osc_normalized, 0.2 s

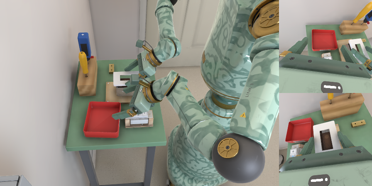R 442 52 106, 74 16 -66, 20 -98 -1, 78. L 434 239 157, 76 -12 -64, -14 -99 2, 110. Base. Camera 324 740 769, 7 -67 -74, -99 -12 2

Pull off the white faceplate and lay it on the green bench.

[0.002, -0.064, 0.085, 0.000, 0.000, 0.000, -0.29, 0.000, 0.000, 0.000, 0.000, 0.000, 0.000, -1.00, 0.000, 0.000, 0.000]
